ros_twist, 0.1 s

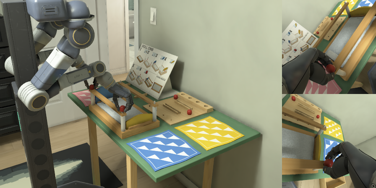R 281 -146 160, 0 0 -100, 94 -34 0, 19, tips 15 28 125, 21 62 126, 4 63 125, -13 57 121, -28 59 110. L 246 211 150, 0 0 -100, -94 33 0, 19, tips 14 -28 124, 21 -64 126, 4 -60 125, -13 -56 122, -28 -58 110. Base. Camera -228 -1321 783, 42 82 -40, 89 -46 0

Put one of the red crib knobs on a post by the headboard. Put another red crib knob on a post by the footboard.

right_twist: {linear: {x: -0.002, y: 0.006, z: -0.012}, angular: {x: 0.00, y: 0.00, z: 0.00}}
right_gripper: {position: 0.004}
right_thumb: {thumb_x: 0.000, thumb_y: 0.015, thumb_z: -0.005}
right_index: {index_x: 0.000, index_y: 0.000, index_z: 0.000}
right_middle: {middle_x: 0.000, middle_y: 0.000, middle_z: 0.000}
right_ring: {ring_x: 0.000, ring_y: 0.000, ring_z: 0.000}
right_little: {little_x: 0.000, little_y: 0.000, little_z: 0.000}
left_twist: {linear: {x: 0.000, y: 0.000, z: 0.000}, angular: {x: 0.00, y: 0.00, z: 0.00}}
left_gripper: {position: 0.004}
left_thumb: {thumb_x: 0.000, thumb_y: 0.000, thumb_z: 0.000}
left_index: {index_x: 0.000, index_y: 0.000, index_z: 0.000}
left_middle: {middle_x: 0.000, middle_y: 0.000, middle_z: 0.000}
left_ring: {ring_x: 0.000, ring_y: 0.000, ring_z: 0.000}
left_little: {little_x: 0.000, little_y: 0.000, little_z: 0.000}
cmd_vel: {linear: {x: 0.000, y: 0.000}, angular: {z: 0.00}}
